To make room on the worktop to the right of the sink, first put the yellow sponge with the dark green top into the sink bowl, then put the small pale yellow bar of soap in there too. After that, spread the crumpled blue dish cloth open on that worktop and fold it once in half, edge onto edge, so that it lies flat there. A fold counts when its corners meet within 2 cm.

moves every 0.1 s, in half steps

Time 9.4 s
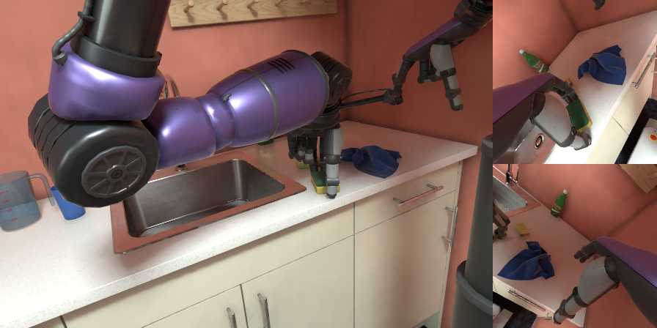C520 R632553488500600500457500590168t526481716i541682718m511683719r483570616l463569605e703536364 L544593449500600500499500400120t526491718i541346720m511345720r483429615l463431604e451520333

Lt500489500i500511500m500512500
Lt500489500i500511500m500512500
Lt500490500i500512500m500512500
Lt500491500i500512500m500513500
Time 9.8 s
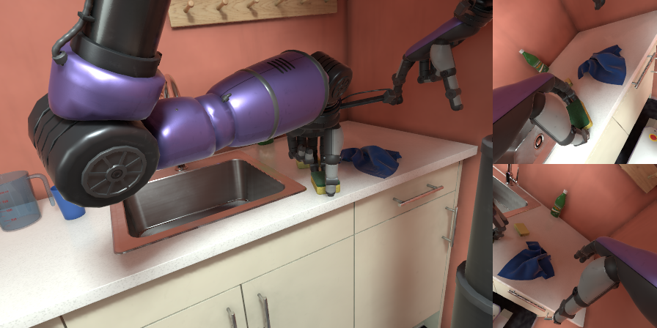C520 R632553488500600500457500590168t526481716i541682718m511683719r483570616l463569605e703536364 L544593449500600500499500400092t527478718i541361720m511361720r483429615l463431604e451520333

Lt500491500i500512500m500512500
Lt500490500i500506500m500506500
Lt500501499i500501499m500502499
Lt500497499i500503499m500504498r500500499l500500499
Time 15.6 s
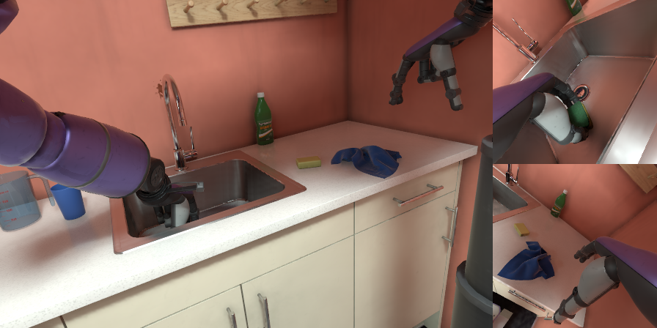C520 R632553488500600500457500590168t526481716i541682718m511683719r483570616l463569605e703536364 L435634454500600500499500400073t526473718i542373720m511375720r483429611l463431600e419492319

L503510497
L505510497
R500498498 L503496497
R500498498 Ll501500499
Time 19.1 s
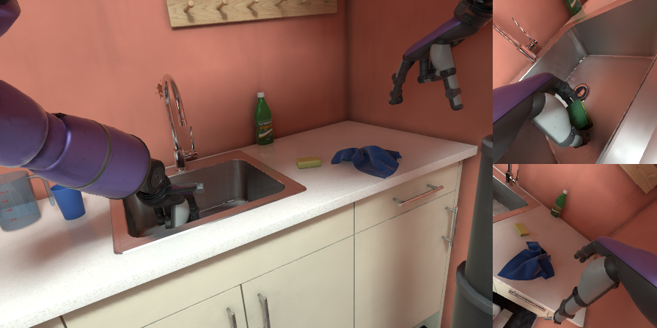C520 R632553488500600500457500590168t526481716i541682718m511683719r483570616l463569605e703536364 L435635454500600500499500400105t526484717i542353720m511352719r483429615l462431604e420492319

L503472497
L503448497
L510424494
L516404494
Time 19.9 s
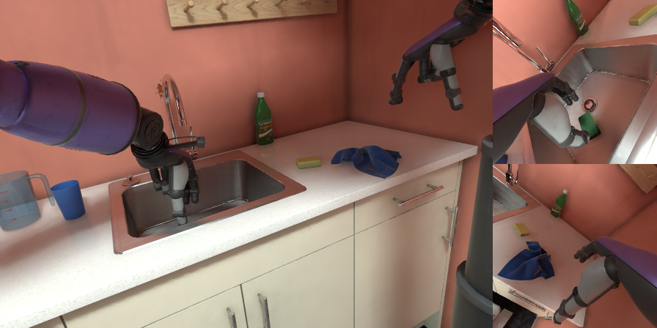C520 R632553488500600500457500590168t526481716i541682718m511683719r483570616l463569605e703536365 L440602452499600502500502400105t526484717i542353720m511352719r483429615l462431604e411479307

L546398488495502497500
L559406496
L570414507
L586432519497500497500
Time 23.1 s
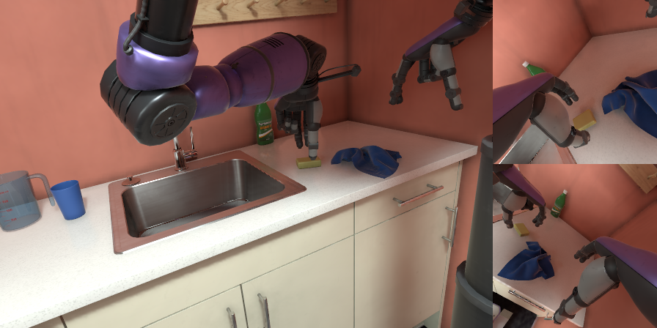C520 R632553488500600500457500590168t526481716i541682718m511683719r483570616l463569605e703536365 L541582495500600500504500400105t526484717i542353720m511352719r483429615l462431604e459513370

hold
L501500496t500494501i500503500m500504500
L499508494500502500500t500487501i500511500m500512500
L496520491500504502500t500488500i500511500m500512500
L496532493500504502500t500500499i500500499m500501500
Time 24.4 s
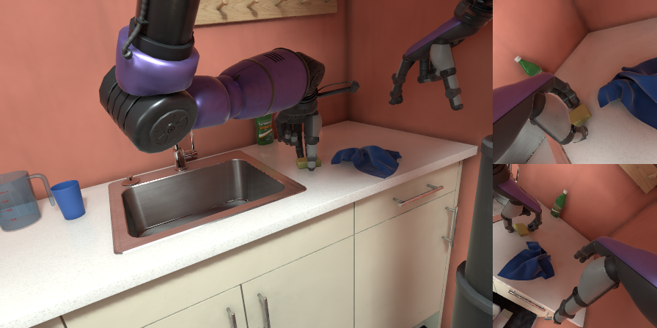C520 R632553488500600500457500590168t526481716i541682718m511683719r483570616l463569605e703536365 L540592494500600500501500400078t527470717i541366719m511366719r483430615l463432604e459515366

hold
Lt500492500i500508500m500508500
Lt500489500i500511500m500512500
Lt500489500i500511500m500512500
Lt500491500i500511500m500512500
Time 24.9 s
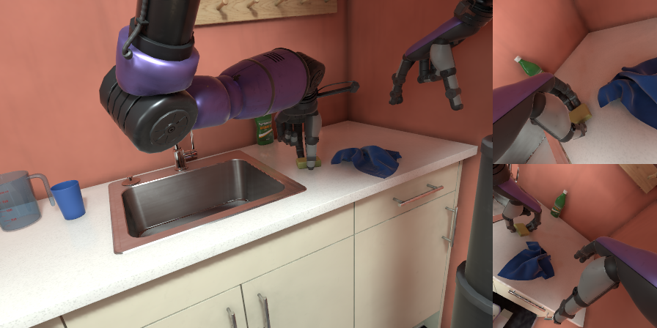C520 R632553488500600500457500590168t526481716i541682718m511683719r483570616l463569605e703536365 L540592494500600500501500400056t527460717i541377719m511378719r483430615l463432605e459515366

Lt500491500i500511500m500511500
Lt499491500i500505500m500505500
Lt499502500i500499500m500501500
L500500498t500498499i500500499m500501499r500500499l500500499
Lt501495498i499503499m500504498r500500495l500499496
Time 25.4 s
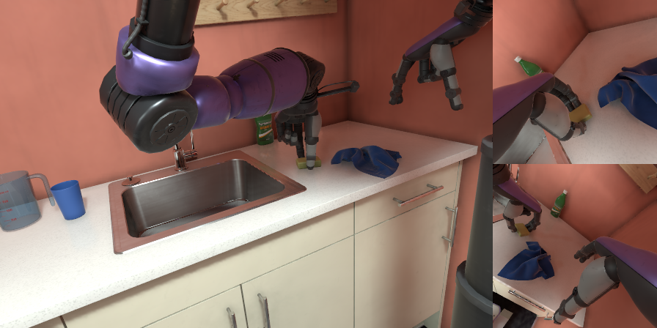C520 R632553488500600500457500590168t526481716i541682718m511683719r483570616l463569605e703536365 L540592494500600500501500400048t526458718i542382719m511384720r483430615l463432604e459515366

Lt501491498i499504499m500504498l501499495
Lr500500495l502499495
Li500504500m500504499r500499495l501499496
Lr500499495l501499496
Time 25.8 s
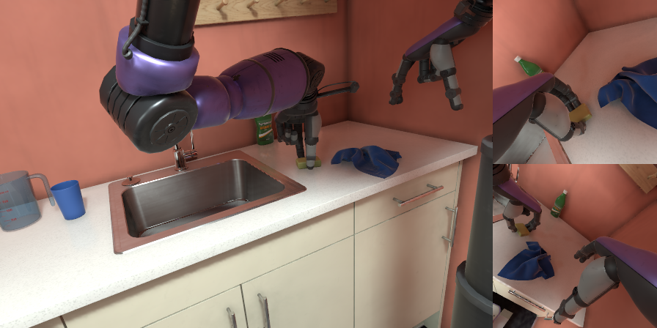C520 R632553488500600500457500590168t526481716i541682718m511683719r483570616l463569605e703536365 L540592494500600500501500400046t527456717i541383719m511384719r483430609l463430598e459515366

Lr500499495l500499496
Lr500499495l500499496
Rt500508502i501489501m500492500 L499490496
Rt500512502i501485501m500488500 L494476492r499499495l500499496
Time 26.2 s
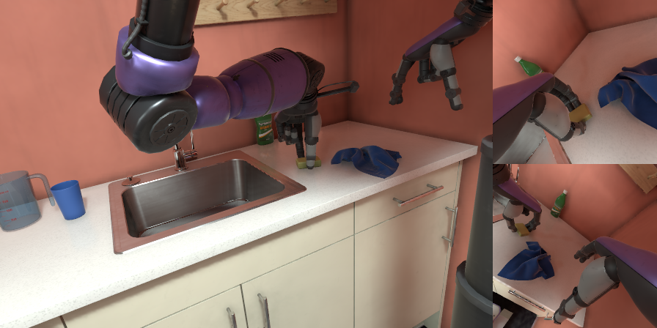C520 R632553488500600500457500590168t526483717i541679719m511681719r483570616l463569605e703536365 L540592494500600500501500400046t527456717i542384720m511384719r483429603l462429593e459515366

Rt500511501i500487500m500488500 L480456489e474476514
Rt500511500i500489500m500488500 L467436482r499498497l500499497
Rt500509499i500488500m500488500 L447434471498502500500
Rt500510500i500488500m500488500 L428450458r500497498l500499499
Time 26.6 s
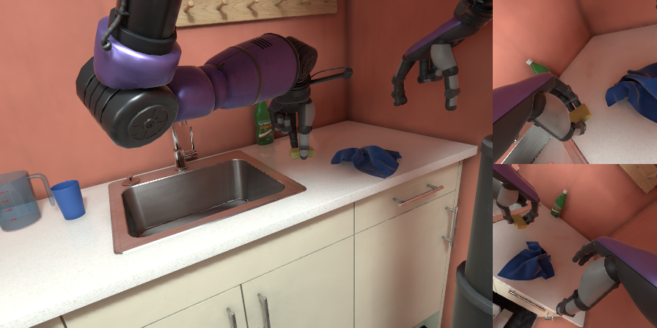C520 R632553488500600500457500590137t527499718i542660720m511664719r483570616l463569605e703536365 L533580490500600501501501400046t527456717i542384720m511384719r482427599l462427590e451511363

R496502493t500511500i500488500m500488500e500508535 L413472452e431462461
R484510488500496500500t500512500i500488500m500488500e525504543 L405490448e431462453
R470520478500492500500t500511500i500488500m500488500e547500551 L404500448e435462447
R456532469502488500500t500510500i500488500m500488500e562496558 L402504447e437460446
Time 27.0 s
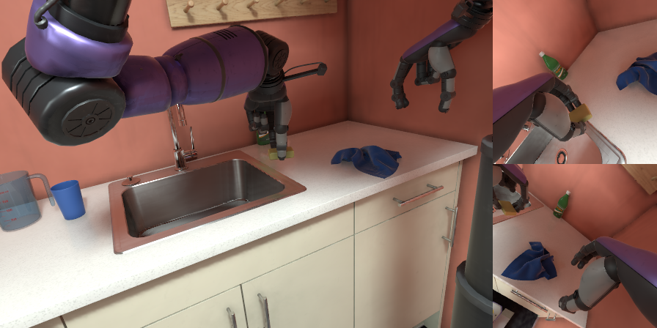C520 R628555486500600499455501589107t527513718i541644719m511649719r483570616l463569605e710535367 L514577480500600501500501400046t527456717i542384720m511384719r483425598l461427589e435504349

R442540457502486500500t500510500i500488500m500488500e549496551 L402504447e441458447
R434548451500482502500t500510500i500488500m500488500 L402506447e447458446
R428548448499478504500t500510500i500488500m500488500 L403518452e456460450
R426550447499474504500t500510500i500488500m500488500 L407534459e465466457
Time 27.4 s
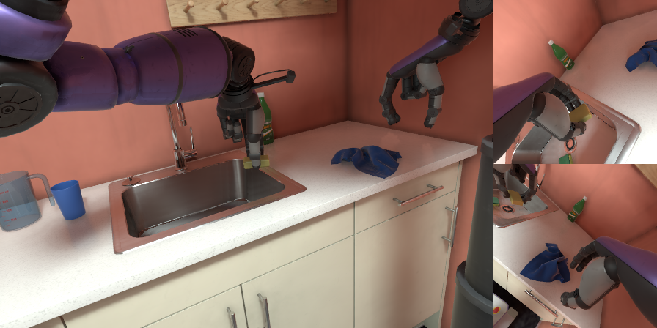C520 R615564477502600500444501583080t527525718i541629719m511633719r483570616l463569605e718533370 L493579470500600501500501400046t527456717i542384720m511384719r483425598l461427589e423495333

R426550449501474504500t500510500i500488500m500488500 L415556469e478480470
R425550451499472506500t500510500i500488500m500488500 L427574480e493494486
R429546452499472506500t500511500i500488500m500488500 L442586492e508510502
R435542455499472506500t500511500i500494500m500488500 L456594502e521524517
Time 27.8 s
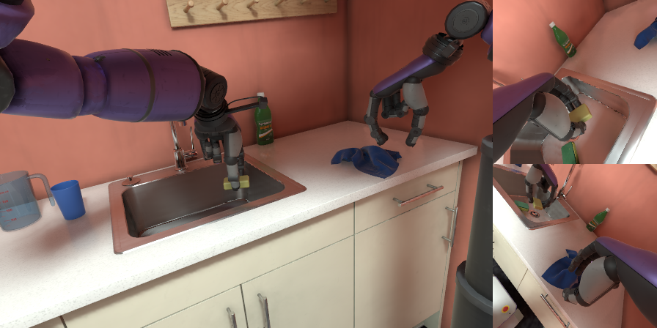C520 R599575467503600500429502570051t527538718i542613720m511618719r483570616l463569605e717534372 L477594466501600499500499400046t527456717i542384720m511384719r483425598l461427589e420492325

R447534463499476506500t500511500i500496500m500495500 L467600509e528534527
R463524473499482506500t500512500i500498500m500495500 L472600512e536538531
R478514482499490506500t500502499i500497499m500498499r500500499l500500499 L479596511e539540534
Rt500508498i499494499m500493498r500501496l500500497 L482590508e539540534
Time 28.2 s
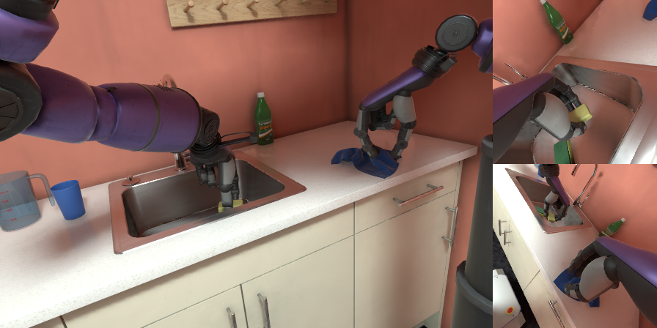C520 R591581461502600500420501560032t527551718i542609719m511610719r483570616l463569605e717534375 L470616469501600498500498400046t527456717i542384720m511384719r483425598l461427589e424497329

Rt499500500i500499500m501500500r499500500l500500499 L488580505e538538532
Rt500508499i500498500m500498500r500500499l501500498 L497568503
Rt501513497i499496498m500496498r500501495l501501496 L502556499
Rt500499500i500502500m500501500r500500501l501500501 L505544497
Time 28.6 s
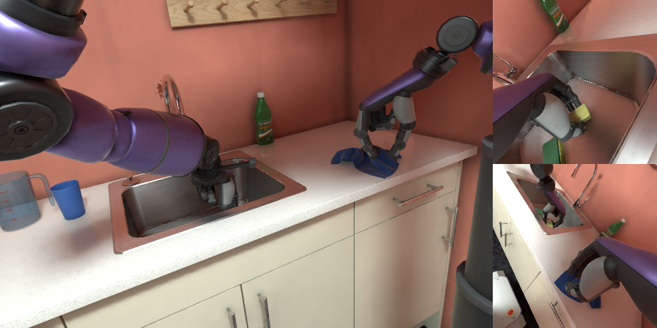C520 R590581461500600500420500560021t527558716i541605718m511606718r483571613l463569602e717534375 L468631470501600498500498400046t527456717i542384720m511384719r483425598l461427589e430503332

Rt499497502m500503501 L503528497
Ri501505502l500500503
Rt500499501l500500501
hold
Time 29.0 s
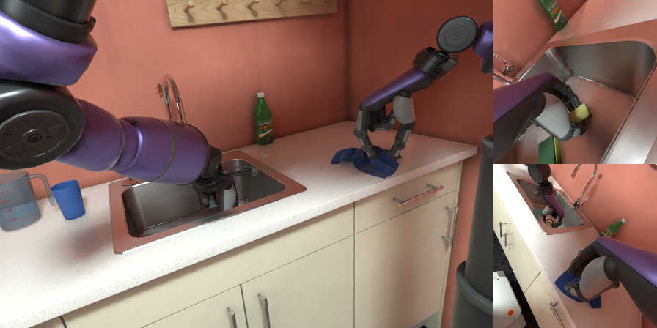C520 R590581461500600500420500560028t526555718i541609720m511609719r483570615l463569604e717534375 L468635470500600499500499400046t527456717i542384720m511384719r483425598l461427589e432505331

L504500499
hold
hold
R501500494
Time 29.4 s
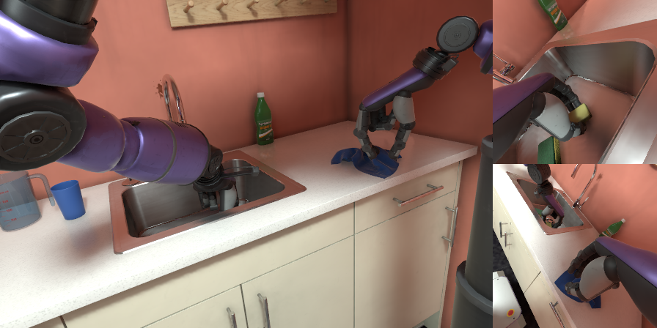C520 R590581461500600500420500560028t526555718i542609720m511609719r483570615l463569604e717534375 L468635470500600500500500400046t527456717i542384720m511384719r483425598l461427589e432506331

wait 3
Lt500496499i500502499m500502499
Lt500499500i500500501m500500501
Lt500501500i500498500m500498500
Lt500503500i500497500m500497500
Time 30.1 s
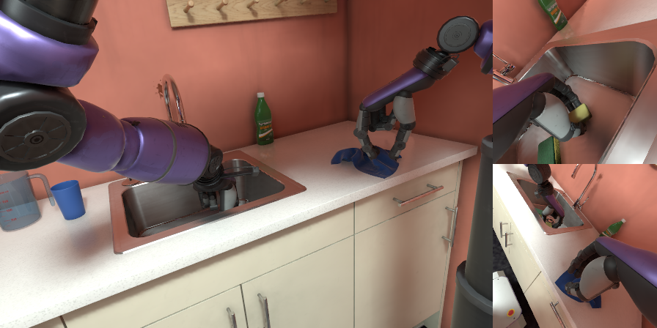C520 R590581460500600500420500560028t526555718i542609720m511609719r483570615l463569604e718534374 L468635470500600500500500400049t527458717i542383720m511383719r483425598l461427589e433506331

Lt500504500i500496499m500496499
Lt500505500i500493500m500493500r500501503l500501503
Lt500502500m500494500r500506506l501504508
Lr500503510l501502506
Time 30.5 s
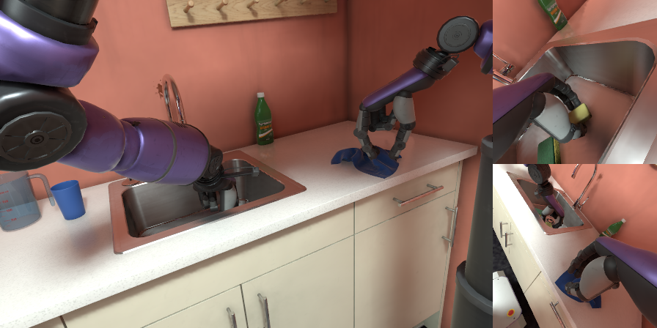C520 R590581460500600500420500560028t526555718i542609720m511609719r483570615l463569604e717534374 L468635470500600500500500400060t526462717i542376720m511376719r483429603l461430595e433506331

Lr500501506l502502508
Lr500500504l502501507
Lr500500504l501502506
Ll500500503
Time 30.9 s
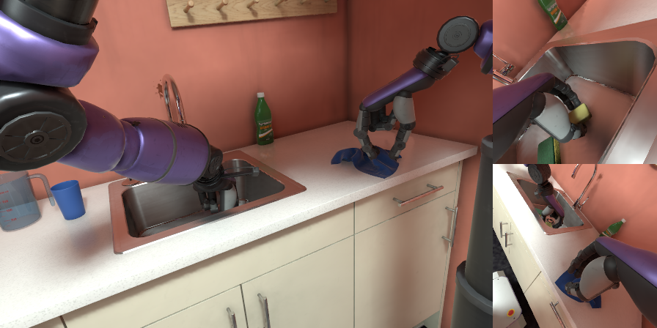C520 R590581460500600500420500560028t526555718i542609720m511609719r483570615l463569604e717534374 L468635470500600500500500400060t526462717i542375720m511375719r483430610l462431602e433506331

L503490497r500500504l500500502
L503476497r500500504
L503452497
L505432495500500500500r500500503
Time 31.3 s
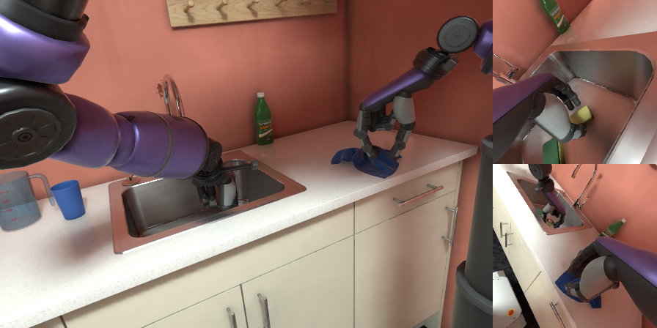C520 R590581460500600500420500560028t526555718i542609720m511609719r483570615l463569604e717534374 L468628470500600501501501400060t526462717i542375720m511375719r483430614l462431604e431504329

L512412495e472468514
L517404490e468462515
L522400487e470464515
L529402482e473466516
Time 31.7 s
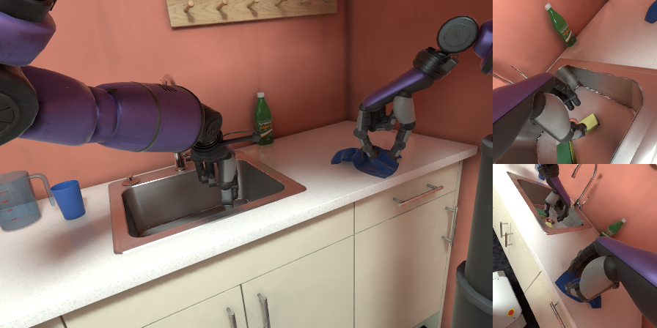C520 R590581460500600499420500560028t526555718i542609720m511609719r483570615l463569604e717534374 L471607468499600502501502400060t526462717i542375720m511375719r483430616l462431604e424497325

L533402483e475468519
L534400486e478470523
R500506498 L542406488496502499500e484478531
R500518500 L555414493496504499500
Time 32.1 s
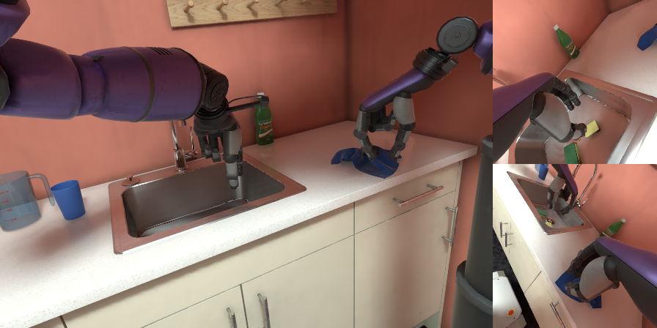C520 R590582460500600500420500560028t526555718i542609720m511609719r483570615l463569604e717534374 L479587466499600503501503400060t526462717i542375720m511375719r483430616l462431604e419492323

R498534500 L572428501499506498500
R498544500502500500500 L585440512500508498500
R498546500 L594460519500508500500
R499538498 L601478526500508500500e538532579
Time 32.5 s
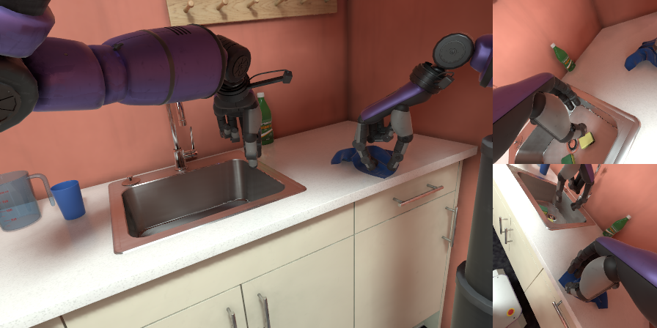C520 R590591461501600500420501560028t526555718i542609720m511609719r483570615l463569604e718534374 L497575469500600504497504400060t526462717i542375720m511375719r483430616l462431604e422494330

R500524498 L604490529502508499500e545534579
L601494533504508499500
R503502497i500501500 L602496531507510498500
L604496531507510498500
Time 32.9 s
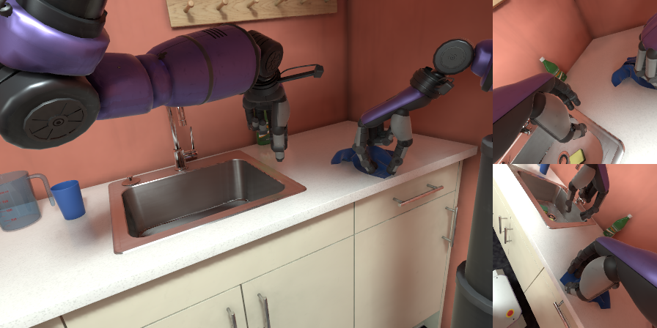C520 R589593461500600500420500560028t526555718i541609719m511609719r483570615l463569604e718533373 L518574477500600507491507401060t526462717i542375720m511375719r483430616l462431604e432503343

L602496531509508498500e555532563
L602496531509508498500e555528563
L596498529509508498500e556526559
L590496528507508498500e555522554
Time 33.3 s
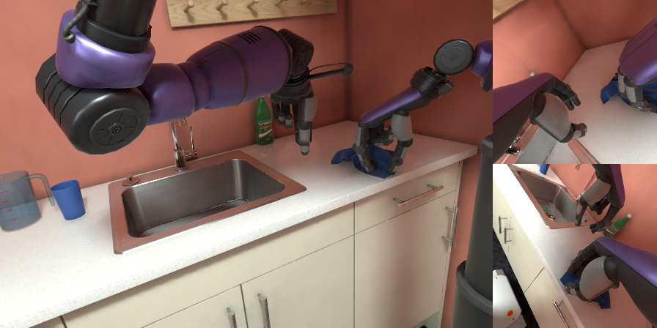C520 R590593461500600500420500560028t526555718i541609719m511609719r483570615l463569604e718534373 L539574484501599511486511402060t526462717i542375720m511375719r483430616l462431604e444510354

L575496522507506498500e545516544
L554496515
Ri500501500 L531498508505502497500
hold
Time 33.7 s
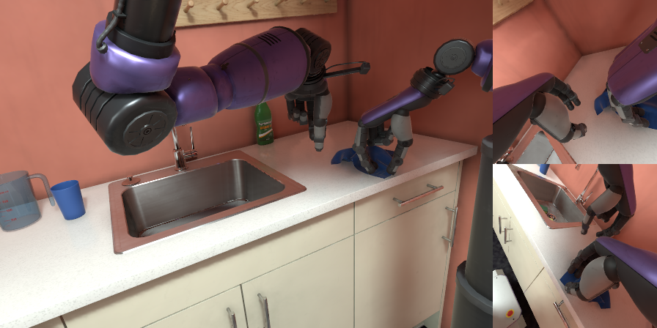C520 R590593461500600500420500560028t526555718i541609719m511609719r483570615l463569604e718534373 L549573488502599513483513402060t526462717i542375720m511375719r483430616l462431604e452513360

hold
hold
hold
hold
R500504498
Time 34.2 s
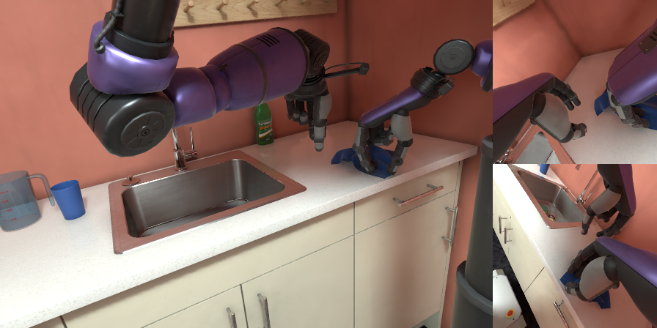C520 R590593461500600500420500560028t526555718i541609719m511609719r483570615l463569604e718534373 L549573488503599514483514402060t526462717i542375720m511375719r483430616l462431604e452513359

hold
hold
L502500499
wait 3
Rt500505500i500496500m500496500
